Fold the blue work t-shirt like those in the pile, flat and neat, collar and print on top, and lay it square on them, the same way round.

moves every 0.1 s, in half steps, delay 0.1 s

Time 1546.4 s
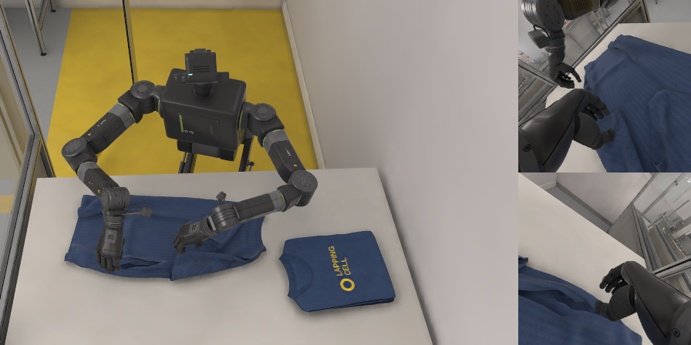C549 R417897486500600498490498400024t515528624i521566625m504566626r488567622l472569610e373867574 L473896505497600500600503495028t515475624i521432625m504431626r487431622l473430609e563859543

R506530499 L483530500498504499500
R503530502 L489532502e488512496
R500532503 L493532503e492510497
R500528503500500500500 L499530502500500500500
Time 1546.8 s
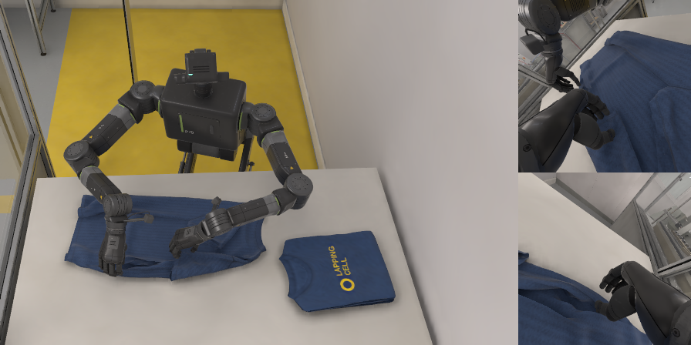C549 R418903486500600499490499401024t515528624i521566625m504566626r488567622l472569610e375870574 L470902505498600499600502493028t515475624i521432625m504431626r487431622l473430609e560861542

R500524503 L500528503
R502516501 L502520501
R499510502 L499514502
R499504502 L499506502
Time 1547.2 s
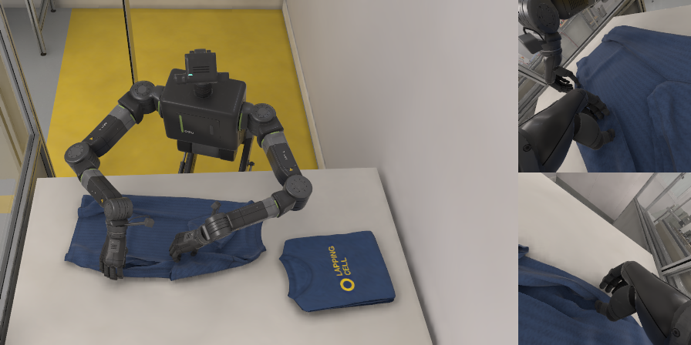C549 R418908486500600500490500401024t515528624i521566625m504566626r488567622l472569610e375873574 L470908505498600499600502493028t515475624i521432625m504431626r487431622l473430609e560864542

hold
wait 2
R500498503
R500502503 L502502501
R500504503 L502504501
